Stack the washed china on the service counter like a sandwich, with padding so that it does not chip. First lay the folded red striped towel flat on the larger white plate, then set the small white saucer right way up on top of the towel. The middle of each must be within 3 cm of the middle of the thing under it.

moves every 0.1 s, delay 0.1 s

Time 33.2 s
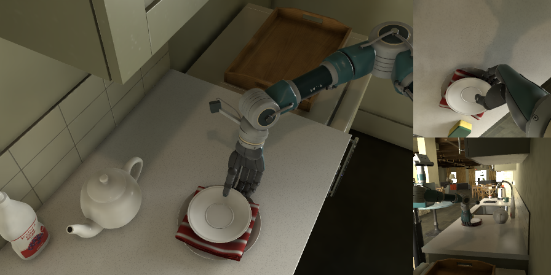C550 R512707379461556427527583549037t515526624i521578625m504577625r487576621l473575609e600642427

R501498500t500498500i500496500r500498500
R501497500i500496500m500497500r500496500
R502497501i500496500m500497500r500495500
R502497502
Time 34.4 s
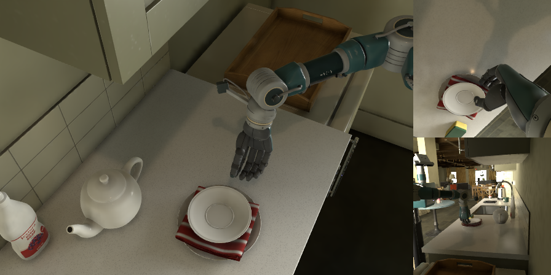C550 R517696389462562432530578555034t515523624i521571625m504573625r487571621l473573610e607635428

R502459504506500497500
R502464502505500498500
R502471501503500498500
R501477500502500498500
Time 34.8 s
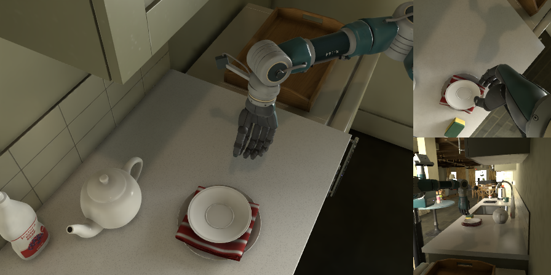C550 R518680391465569437533572561033t515523624i521571625m504571625r487571621l473573610e606629427

R501484500502499499500
hold
hold
hold
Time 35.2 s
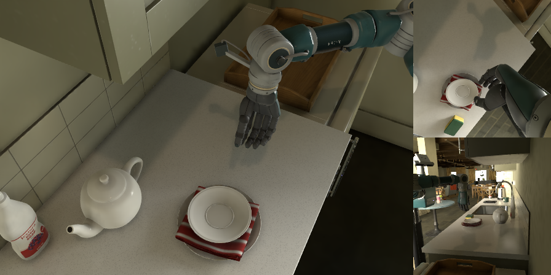C550 R519675392467571438534571562033t515523624i521571625m504571625r487571621l473573610e606627426

hold
hold
hold
hold
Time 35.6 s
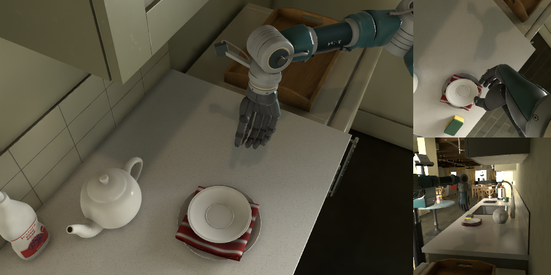C550 R519675392467571438534571562033t515523624i521571625m504571625r487571621l473573610e606627426

hold
hold
hold
hold
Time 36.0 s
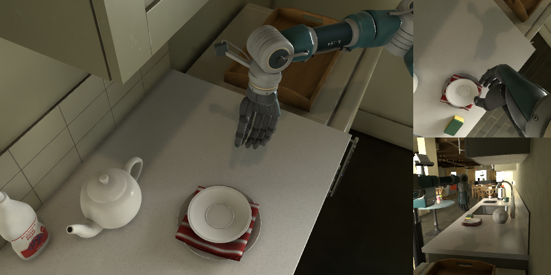C550 R519675392467571438534571562033t515523624i521571625m504571625r487571621l473573610e606627426

done
